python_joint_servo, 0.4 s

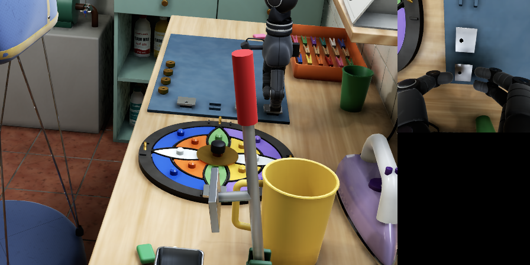R joints 109 27 -119 97 -67 12 61, 822 -132 873, 5 1 -100, -13 99 0, 41, tips 0 -32 159, 15 30 160, -15 31 160. Torso joints 613. Base. Camera 869 -1579 1522, -14 88 -46, 98 19 7
arm.servo_j([1.911, 0.479, -2.073, 1.692, -1.167, 0.205, 1.058])
arm.gripper.move(0.041)
arm.move_thumb(0.000, -0.032, 0.159)
arm.move_index(0.015, 0.030, 0.160)
arm.move_middle(-0.015, 0.031, 0.160)
torso.move(0.613)
base.move(0.000, 0.000, 0.000)

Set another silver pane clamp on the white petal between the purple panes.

arm.servo_j([1.893, 0.479, -2.075, 1.690, -1.159, 0.190, 1.065])
